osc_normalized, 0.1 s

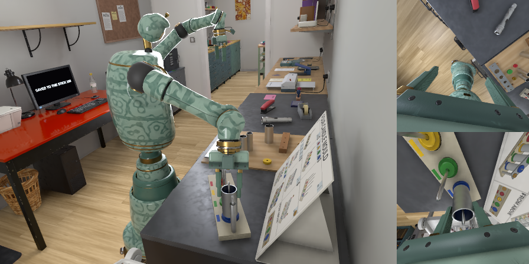R 200 -749 105, -15 -30 -94, 91 -41 -1, 45. L 474 110 368, 0 0 -100, 0 -100 0, 110. Base. Camera -3 -1360 569, 19 90 -38, 97 -24 -8

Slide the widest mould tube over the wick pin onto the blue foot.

[0.000, -0.002, -0.019, 0.000, 0.000, 0.000, 0.36, 0.000, 0.000, 0.000, 0.000, 0.000, 0.000, -1.00, 0.000, 0.000, 0.000]
